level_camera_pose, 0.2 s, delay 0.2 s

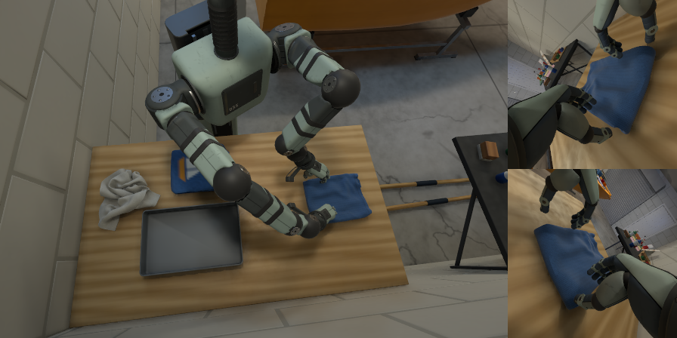R 273 906 162, 7 100 2, 84 -7 53, 40, tips 12 13 105, 18 66 106, 3 66 105, -11 66 102. L 262 905 302, 6 100 0, -96 5 27, 48, tips 13 -9 104, 18 -70 105, 3 -70 105, -10 -70 102. Base. Camera 982, 3 94 35, 100 -3 0
R568726291507600502584493553040t500500500i500500500m500500500r500500500 L566726326506600500404505527048t500500500i500500500m500500500r500500500 B500500500

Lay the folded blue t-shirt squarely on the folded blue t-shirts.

R569733288511599502583490555049t500495500i500505500m500504500r500505500 L562734320510600502403509523049t500501500i500499500
